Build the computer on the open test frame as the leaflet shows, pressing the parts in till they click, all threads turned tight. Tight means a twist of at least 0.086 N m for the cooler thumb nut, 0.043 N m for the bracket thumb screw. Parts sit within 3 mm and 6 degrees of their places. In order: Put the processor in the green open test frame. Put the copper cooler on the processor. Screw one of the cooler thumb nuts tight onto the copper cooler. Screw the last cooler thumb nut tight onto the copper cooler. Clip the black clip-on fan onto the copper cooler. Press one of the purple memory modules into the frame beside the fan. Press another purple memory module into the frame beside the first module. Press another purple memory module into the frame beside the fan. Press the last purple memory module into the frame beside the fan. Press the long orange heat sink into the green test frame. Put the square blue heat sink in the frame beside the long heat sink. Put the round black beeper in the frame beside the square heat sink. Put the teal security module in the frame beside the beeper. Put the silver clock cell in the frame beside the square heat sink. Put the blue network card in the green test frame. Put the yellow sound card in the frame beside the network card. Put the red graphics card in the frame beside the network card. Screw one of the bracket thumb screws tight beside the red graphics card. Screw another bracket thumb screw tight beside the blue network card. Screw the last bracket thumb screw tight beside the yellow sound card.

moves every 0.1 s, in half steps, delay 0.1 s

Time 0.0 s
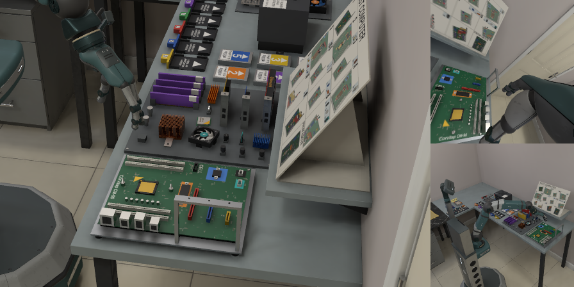C537 R452698539500600500572500431096t515488623i521606624m504606625e365639618

hold
R500496500
R500486500e500486500
R500474500e500472500
R500462500e500460500
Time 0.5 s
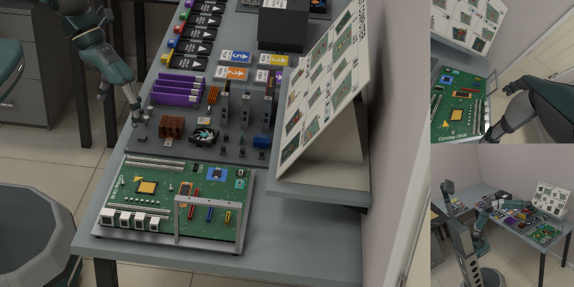C537 R452695539500600500572500431096t515488623i521606624m504606625e365636618

R500452500e500456500
R500444500e500454500
R500448500e500454500
R500452500e500456500
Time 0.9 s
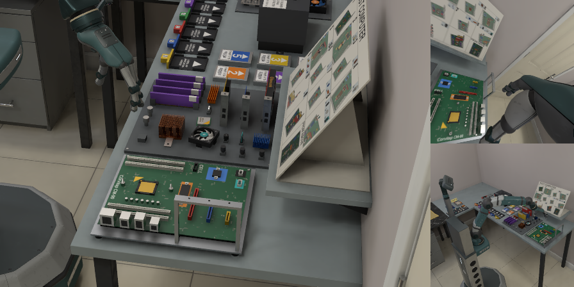C537 R452685539500600500572500431096t515488623i521606624m504606625e365629618

R500458500e500456500
R500458500e500456500
R500456500e500456500
R500456500e500456500
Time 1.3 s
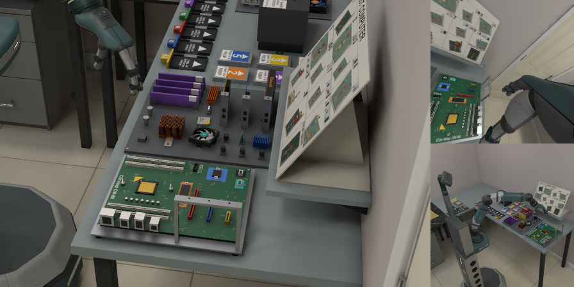C537 R452676539500600500572500431096t515488623i521606624m504606625e365620618

R500458500e500456500
R500458500e500456500
R500456500e500456500
R500456500e500456500
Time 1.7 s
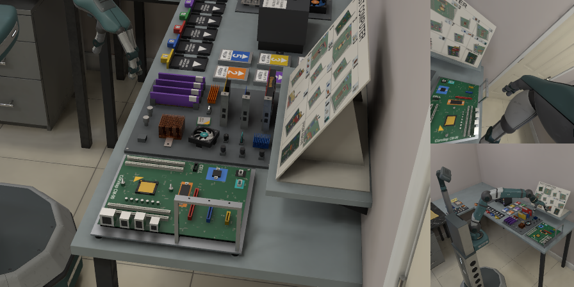C537 R452666539500600500572500431096t515488623i521606624m504606625e365609618

R500460500e500456500
R500470500e500456500
R500482500e500470500
hold
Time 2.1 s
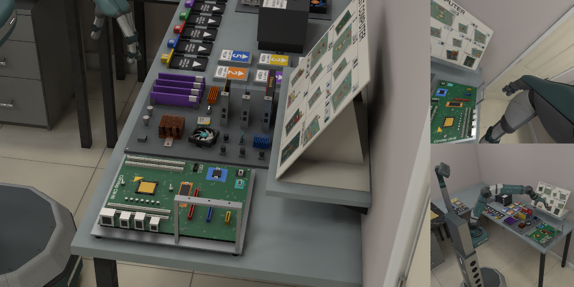C537 R452660539500600500572500431096t515488623i521606624m504606625e365600618

hold
hold
hold
hold
B500500499
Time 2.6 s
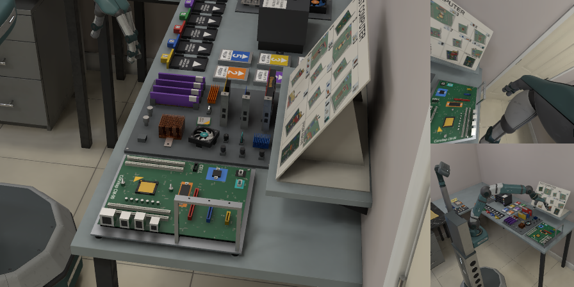C537 R452660539500600500572500431096t515488623i521606624m504606625e365601618

B502500494
B504500487
B506500479
B507500471
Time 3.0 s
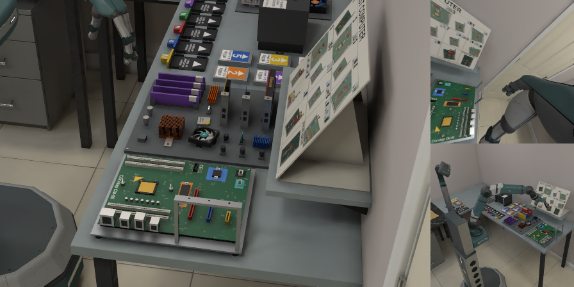C537 R451660536500600500571500429096t515488623i521606624m504606625e365601617

R499498498 B510500464
B512500457
B514499451
R500502500 B515499444
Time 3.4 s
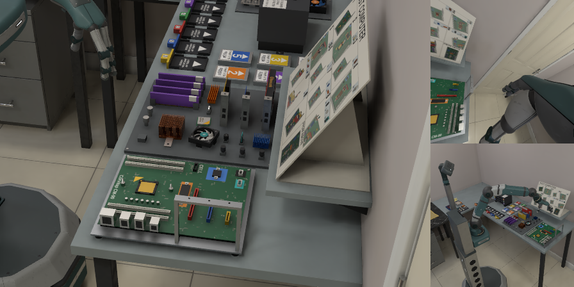C537 R441659520500600500561500421096t515488623i521606624m504606625e366601610

R497500500 B517499439
R499500499 B518499435
B519499429
B521498424
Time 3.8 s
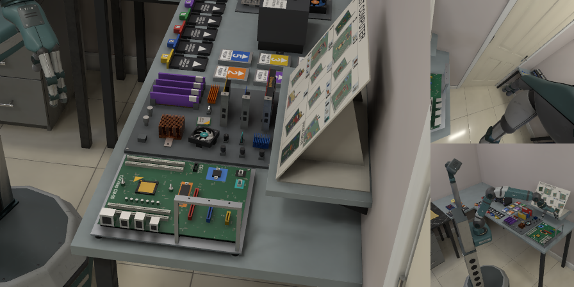C537 R425659501500600500548500412096t515488623i521606624m504606625e366601604

R498500499 B522498421
B523498419
B523498417
B524498414
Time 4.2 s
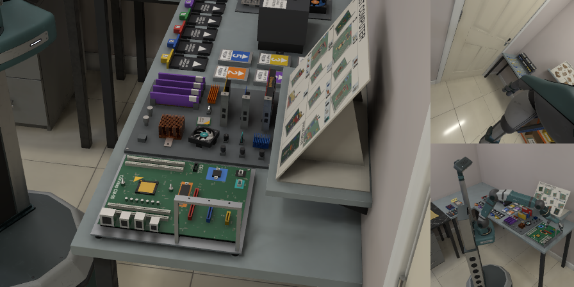C537 R397660479500600500526500404096t515488623i521606624m504606625e363601592

R498500499 B524498413
B524498412
B524498412
B524498413
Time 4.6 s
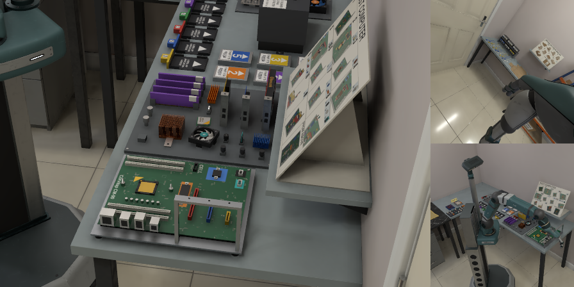C537 R362660463500600500501500400096t515488623i521606624m504606625e358601581

B524498414
B523498415
B522498419
B522498422
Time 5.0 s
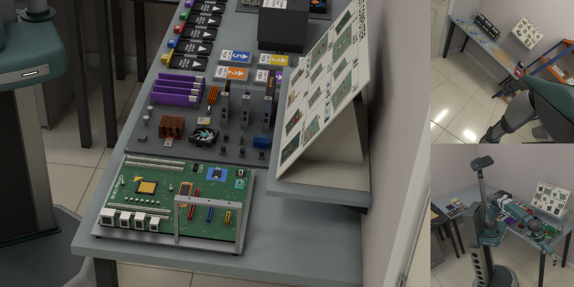C537 R325660456500600500477500403096t515488623i521606624m504606625e350601571

B521498426
B519498431
B518498436
B516498441
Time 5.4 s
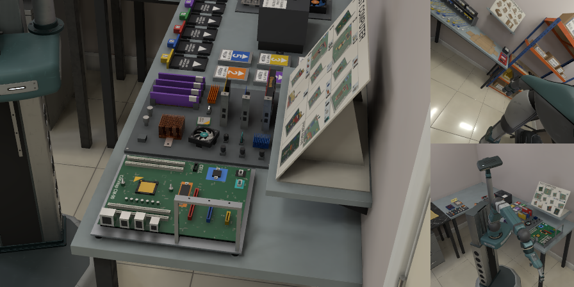C537 R289660458500600500455500411096t515488623i521606624m504606625e340601564

R500500500 B515498446
R502500499 B513499453
B511499460
B509499467
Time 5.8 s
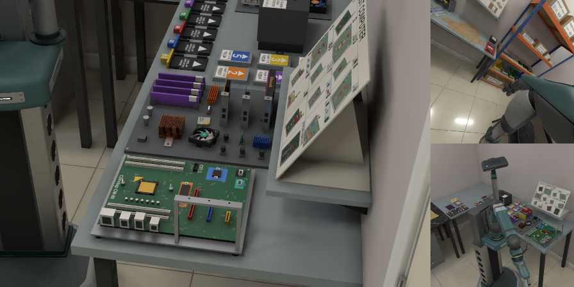C537 R269660463500600500443500418096t515488623i521606624m504606625e333601561

B507499473
B505499480
R502500499 B503499487
hold
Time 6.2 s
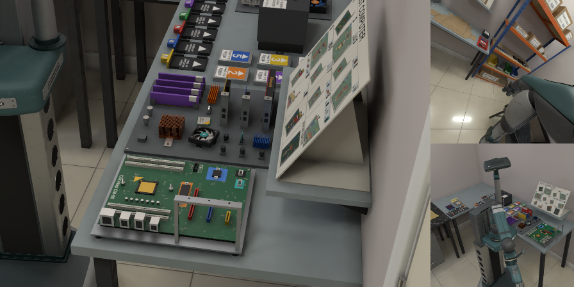C537 R260660466500600500438500422096t515488623i521606624m504606625e331601560

B494499497
B483499496
B471499492
B461500486
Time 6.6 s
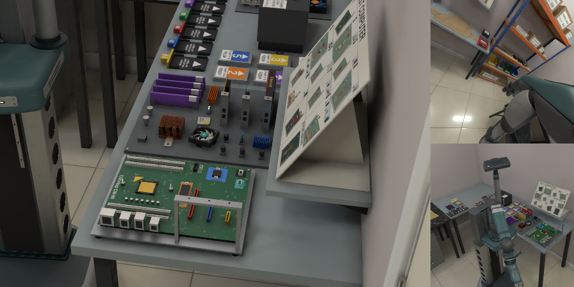C537 R261660469500600500438500421096t515488623i521606624m504606625e331601562

B452500483
B444501483
B437501482
B433502481
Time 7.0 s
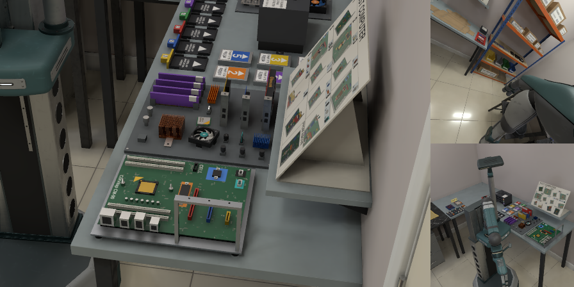C537 R259660497500600500436500423096t515488623i521606624m504606625e331601589

B430502483
B430502484
B430502485
B434502486
